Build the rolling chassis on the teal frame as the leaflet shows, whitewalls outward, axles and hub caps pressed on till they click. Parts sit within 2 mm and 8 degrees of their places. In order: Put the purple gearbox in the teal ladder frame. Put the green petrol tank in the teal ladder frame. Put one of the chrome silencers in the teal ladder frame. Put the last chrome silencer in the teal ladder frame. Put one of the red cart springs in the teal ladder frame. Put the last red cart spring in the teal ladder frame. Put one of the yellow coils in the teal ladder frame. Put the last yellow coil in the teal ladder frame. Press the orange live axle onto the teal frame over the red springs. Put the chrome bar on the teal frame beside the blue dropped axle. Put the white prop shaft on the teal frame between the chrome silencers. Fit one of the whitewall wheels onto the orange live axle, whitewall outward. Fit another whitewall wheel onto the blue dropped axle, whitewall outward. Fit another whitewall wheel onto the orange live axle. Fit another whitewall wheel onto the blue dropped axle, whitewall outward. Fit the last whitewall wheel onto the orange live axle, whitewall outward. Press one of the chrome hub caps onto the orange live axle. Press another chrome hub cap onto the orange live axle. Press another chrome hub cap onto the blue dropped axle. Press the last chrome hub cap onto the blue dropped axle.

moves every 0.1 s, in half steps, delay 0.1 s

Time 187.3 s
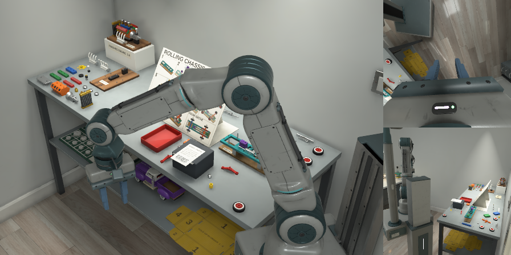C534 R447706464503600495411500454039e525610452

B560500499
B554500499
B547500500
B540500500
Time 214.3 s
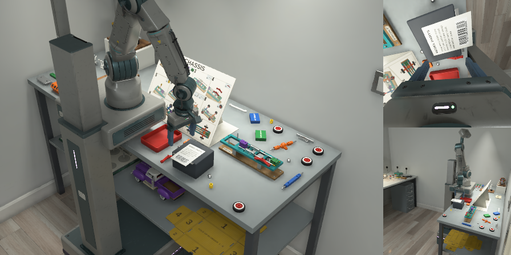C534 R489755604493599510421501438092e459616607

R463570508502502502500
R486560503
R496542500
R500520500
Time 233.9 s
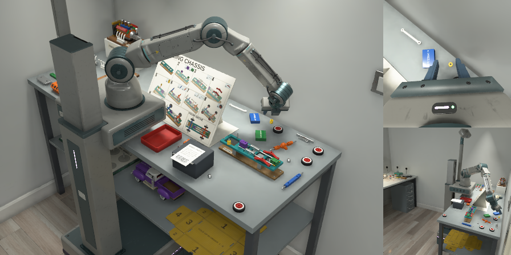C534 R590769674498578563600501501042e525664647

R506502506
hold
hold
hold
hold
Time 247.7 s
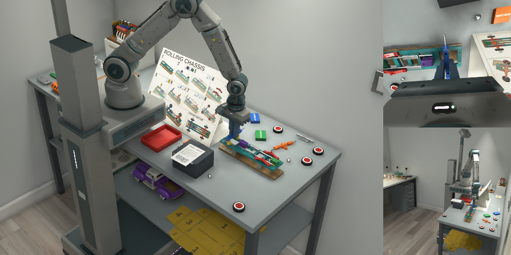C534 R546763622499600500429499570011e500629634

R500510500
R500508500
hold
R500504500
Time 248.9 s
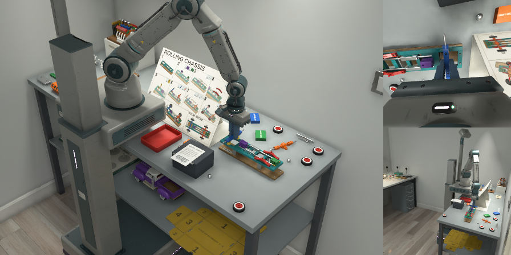C534 R546765622499600499429500570011e501630633

R498532500
R498534500
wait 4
R498528500
R498522500
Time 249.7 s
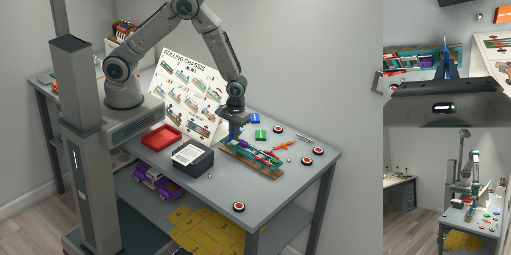C534 R546765622499600499429500570011e501630633

R498514500
R498508500
R498502500
R498498500
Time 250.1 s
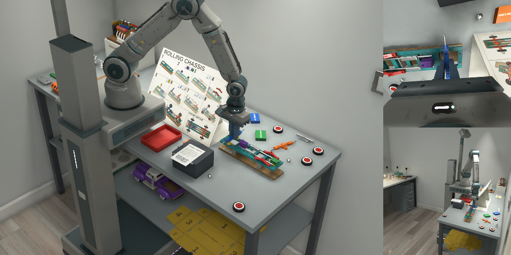C534 R546765622499600499429500570011e501630633

R498496500
hold
hold
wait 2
R498498500500500500513
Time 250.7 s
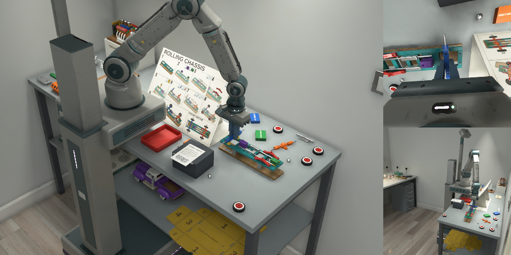C534 R546765622499600499429500570011e501630633

R498500500
hold
hold
hold
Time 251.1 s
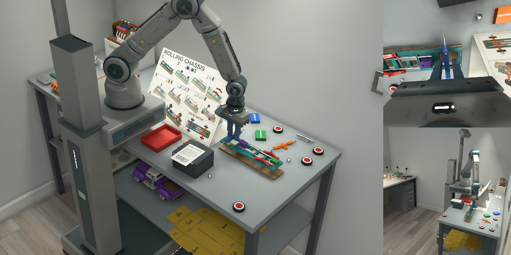C534 R545765622499600499429500570024e501630633

hold
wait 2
R500482500
R504464500
R528458504500504500500
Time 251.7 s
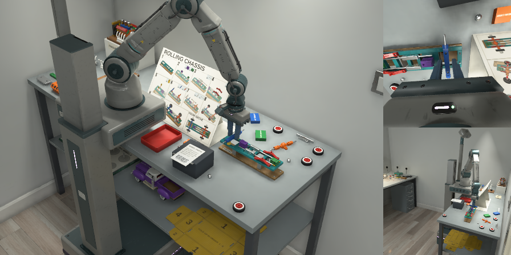C534 R546761622499600499429500570024e499628634

R558464507500510500539
R590482511500516500500
R609500512500518500500
R617516513500520500500
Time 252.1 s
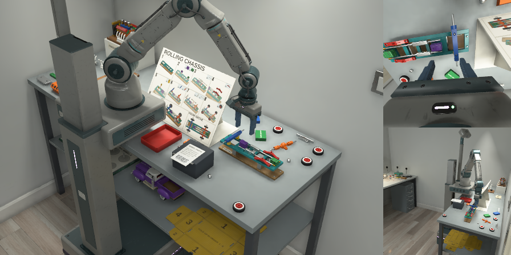C534 R562757624499600499436500577063e504632637

R617526513500520500500
R611536512500520498500
R604542510500518498500
R590542511500514498500
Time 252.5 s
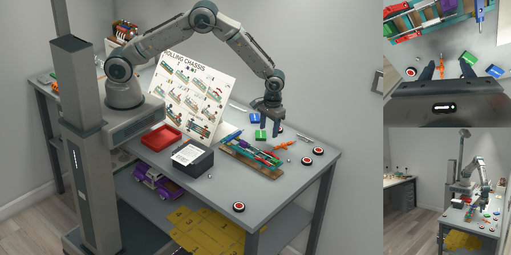C534 R586764627499600500447500585063e518650640

R572536508500512498500
R550526505500510498500
R534518502
R518508501
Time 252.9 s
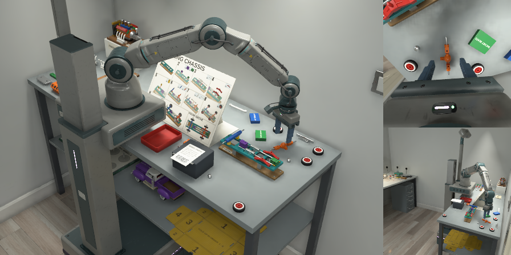C534 R597770628499600500453500588063e524663641

hold
hold
hold
hold
hold
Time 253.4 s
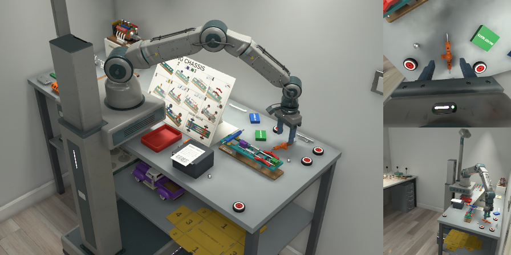C534 R598770628500600500453500588063e524664641

R500500500500502500500
hold
hold
hold
R500516500
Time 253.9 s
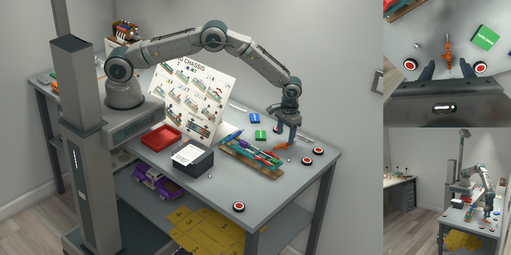C534 R598770628500600500454500589063e524664641

R502534498
R502544498498500500500
R502542498498502500500
R500536502
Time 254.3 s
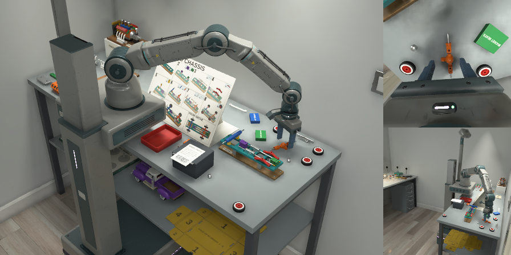C534 R598779628499600499455501589063e526669641

R500526500
R500514500
hold
hold
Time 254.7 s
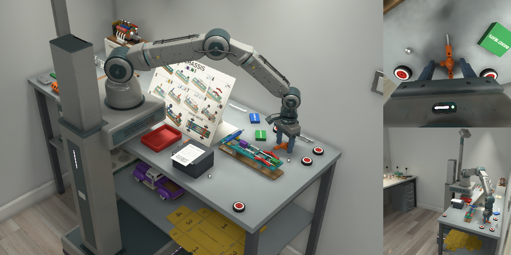C534 R598782628499600499455501589063e527672641

R500500500500500500460
hold
hold
hold
hold
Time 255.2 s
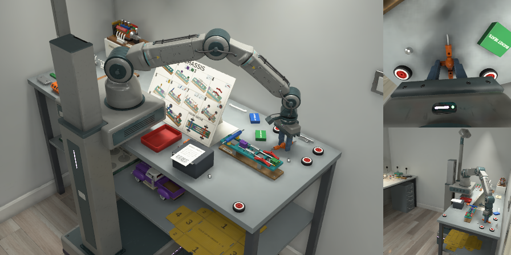C534 R598782628499600499455501589033e527672641

hold
R500480500
R498460498500504500500
R492450492500524500500
R485456483500544500500
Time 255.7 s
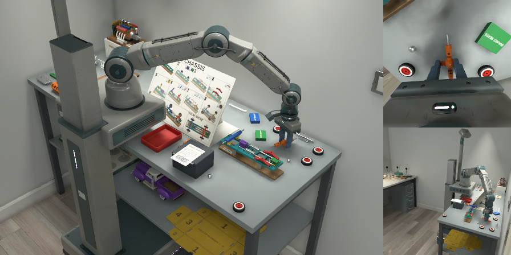C534 R598775627500600499461501592033e526667641

R481462475500560500500
R478466471500568500500
R478470471500572500500
R478472471500572500500
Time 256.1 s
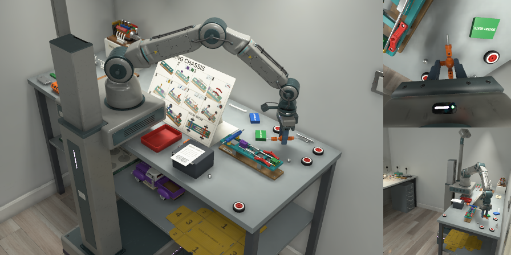C534 R594768621500600499507501600033e523660642

R478472471500572500500
R476472469500574500500
R478474469500574500500
R478478471500572500500
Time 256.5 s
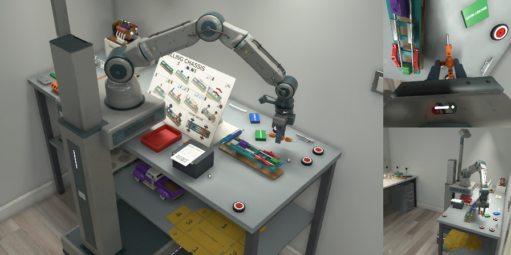C534 R589762615499600499557501582033e521655643

R478480471500572500500
R476484471500574500500
R476488469500574500500
R478494469500572500500e497496512
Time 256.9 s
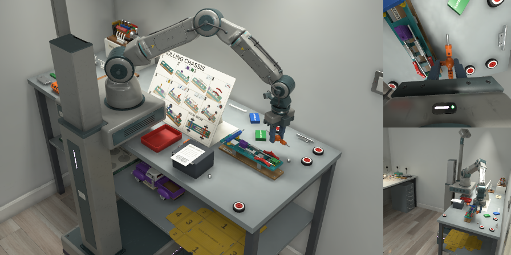C534 R584759608499600499591501541033e519652645

R478496471500572498500e499498512
R478498471500572500500
R478498469500574500500
R478500469500574500500
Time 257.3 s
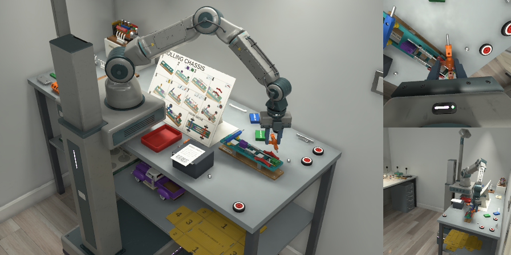C534 R580758602499600499599500489033e519652646

R476500471500572500500
R478500473500568500500
R481502475500560500500
R485506479500550500500
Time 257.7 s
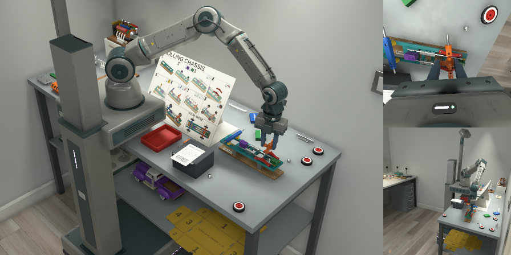C534 R576758596499600499582500443033e520653647

R489514487500532500500
R494520494500518500500
R498516498
hold
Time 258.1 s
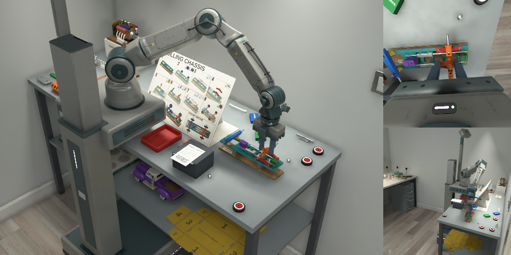C534 R574761594499600499572500430033e521655647

R498500500
hold
R500500500
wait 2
R500504500500502498500
R500508500
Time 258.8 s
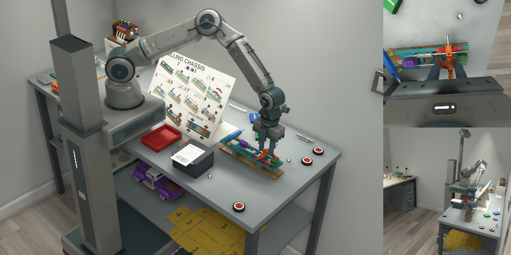C534 R574761594499600499572500430033e521655646

R500512500
R500512500500500498500
R500510500
R500508500
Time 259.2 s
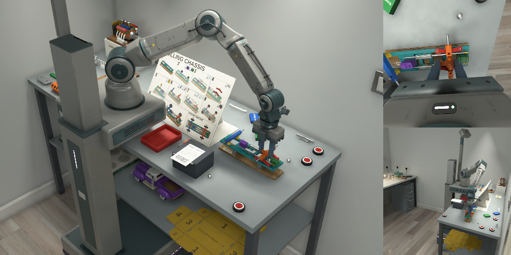C534 R574764594501600499571499430033e521656646

R500506500
hold
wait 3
R500508500
R500514500
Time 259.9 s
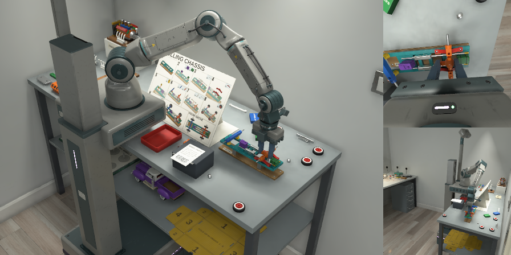C534 R574764594501600499571499430033e521656646

R500520500
R500524500
R500530500
R500534500
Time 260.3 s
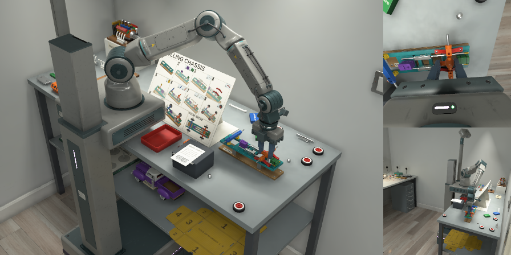C534 R574765594502600499571498430033e522656646

hold
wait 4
R502526500
R500520500
R500514500
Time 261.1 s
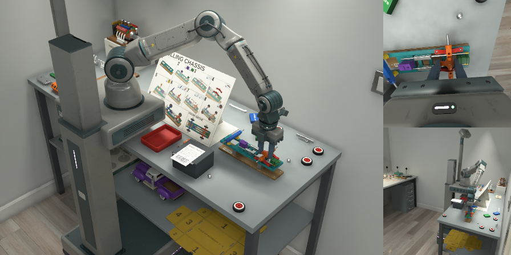C534 R574765594502600499571498430033e522656646

R500508500
R500502500
R500496500
hold
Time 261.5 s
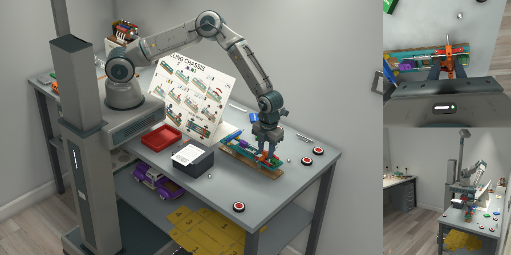C534 R574765594501600499571499430033e521656646

hold
hold
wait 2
R500498500500500500513
R500500500
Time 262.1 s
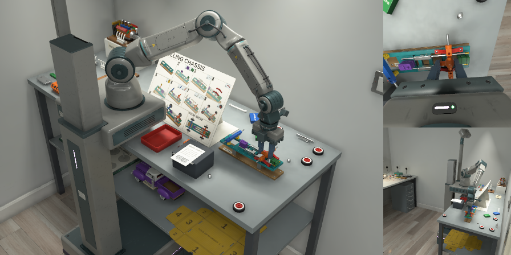C534 R573765595500600500571500430044e521656646

hold
hold
hold
hold
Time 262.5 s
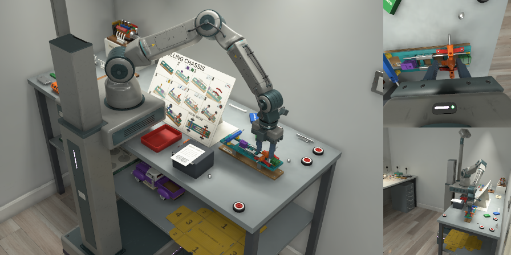C534 R573764595501600500571499430045e521656646

hold
R504486494
R508470498
R525464515502500494500
R542476542509500490540
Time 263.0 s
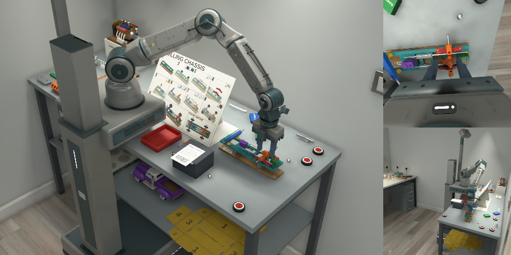C534 R575760594501600500571499430046e520653647

R564496564513500487540
R582514577515498485540
R589524587517498485500
R589524589519500483500
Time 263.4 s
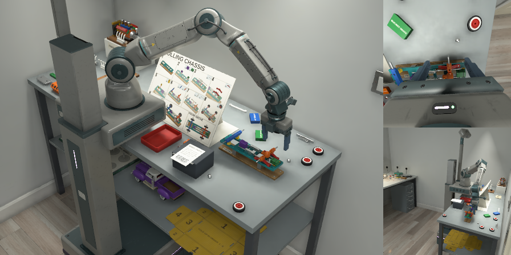C534 R589760608511599509572499430104e522657647

R589522587519500483500
R587522585517500483500
R585522583517500483500
R582520579517500483500
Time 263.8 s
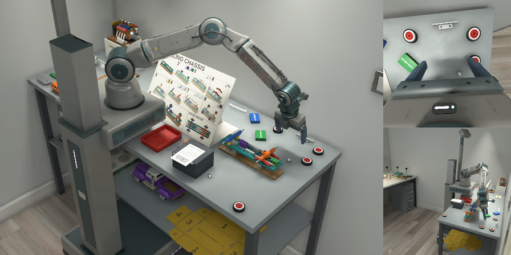C534 R607765627522595522572500430104e526666648

R572518566515500485500
R559514555513500487500
R542510540509500490500
R527506526504500492500
